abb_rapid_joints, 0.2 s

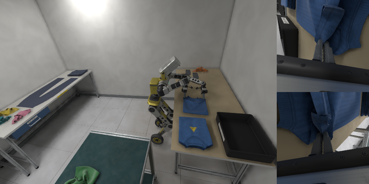R joints 107 -23 -120 80 -65 103 -91, 324 14 840, 2 -71 -71, 3 -71 71, 5. L joints 70 27 -74 66 -60 58 -157, 555 16 839, 3 -82 -58, -2 57 -82, 4. Torso joints 312. Base. Camera 269 -1495 1913, -31 78 -54, 95 29 -13
T_ROB_R: MoveAbsJ [106.9,-23.4,-120.5,79.8,-64.6,103.1,-90.5], vmax, fine, tool0;
T_ROB_R: g_MoveTo 4.9;
T_ROB_L: MoveAbsJ [69.6,27.5,-74.3,66.3,-59.9,58.2,-157.1], vmax, fine, tool0;
T_ROB_L: g_MoveTo 4.5;
Set_torso [311.6];
Set_base [0.0,0.0,0.0];

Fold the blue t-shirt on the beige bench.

T_ROB_R: g_MoveTo 19.9;
T_ROB_L: g_MoveTo 20.5;
